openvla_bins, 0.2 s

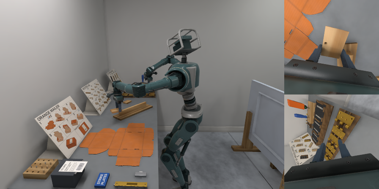R 58 -152 2017, -10 47 88, 51 78 -36, 40. L -194 121 1453, 2 96 28, -45 -24 86, 57. Base. Camera 656, -3 -96 -29

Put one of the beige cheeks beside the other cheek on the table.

128 128 128 128 128 128 93 128 128 128 128 128 128 109 123 104 133
